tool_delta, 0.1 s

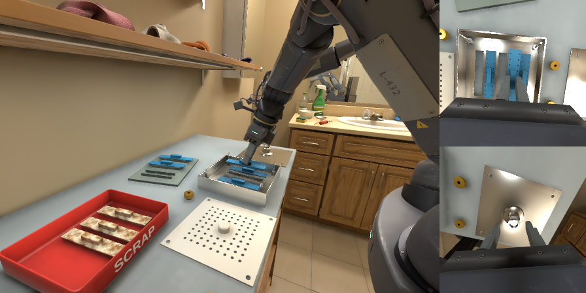R 206 222 813, 0 100 0, 8 0 100, 52. L 93 233 588, -28 95 14, 44 0 90, 11. Base. Camera 301, 1 31 95, 100 -3 0

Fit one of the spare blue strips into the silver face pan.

R500500500 L499500500500500501489 B500500500
